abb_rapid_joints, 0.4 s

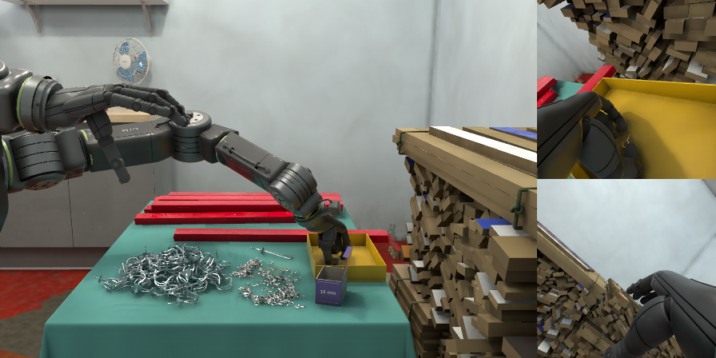R joints 113 16 -92 94 -136 37 -109, 567 151 1013, 50 47 -73, 53 50 68, 81, tips 13 -10 103, 18 89 104, 3 90 105, -11 90 102, -24 88 86. L joints 117 73 -133 80 60 -76 117, 493 621 720, 21 4 -98, 17 -99 0, 10, tips 15 -23 90, 15 -55 91, 5 -37 63, -8 -34 55, -18 -33 50. Torso joints 466. Camera 1090 -184 1103, -69 70 -21, 71 70 0
T_ROB_R: MoveAbsJ [113.4,16.2,-91.7,93.6,-135.9,36.7,-109.5], vmax, fine, tool0;
T_ROB_R: g_MoveTo 80.6;
T_ROB_R: Set_thumb [12.7,-10.4,103.3];
T_ROB_R: Set_index [17.7,89.1,104.2];
T_ROB_R: Set_middle [3.3,89.7,105.3];
T_ROB_R: Set_ring [-10.5,90.0,102.2];
T_ROB_R: Set_little [-23.7,87.9,85.7];
T_ROB_L: MoveAbsJ [117.1,73.4,-132.8,79.9,60.3,-76.0,116.8], vmax, fine, tool0;
T_ROB_L: g_MoveTo 10.5;
T_ROB_L: Set_thumb [14.8,-22.8,90.1];
T_ROB_L: Set_index [15.0,-55.3,91.5];
T_ROB_L: Set_middle [5.1,-36.6,62.7];
T_ROB_L: Set_ring [-8.3,-33.7,55.2];
T_ROB_L: Set_little [-18.1,-32.9,49.7];
Set_torso [465.9];

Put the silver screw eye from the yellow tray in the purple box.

T_ROB_R: MoveAbsJ [113.4,16.1,-91.7,93.4,-135.8,36.7,-109.5], vmax, fine, tool0;
T_ROB_R: Set_thumb [12.8,-10.1,103.5];
T_ROB_R: Set_index [17.8,89.0,104.3];
T_ROB_R: Set_middle [3.3,89.6,105.3];
T_ROB_R: Set_ring [-10.6,89.9,102.2];
T_ROB_R: Set_little [-23.7,87.8,85.8];
T_ROB_L: MoveAbsJ [116.8,73.3,-132.9,79.8,60.3,-75.8,116.9], vmax, fine, tool0;
T_ROB_L: g_MoveTo 2.3;
T_ROB_L: Set_thumb [14.8,-27.8,90.1];
T_ROB_L: Set_index [15.1,-48.1,92.2];
T_ROB_L: Set_middle [5.1,-36.6,62.8];
T_ROB_L: Set_ring [-8.3,-33.7,55.1];
T_ROB_L: Set_little [-18.1,-33.0,50.3];
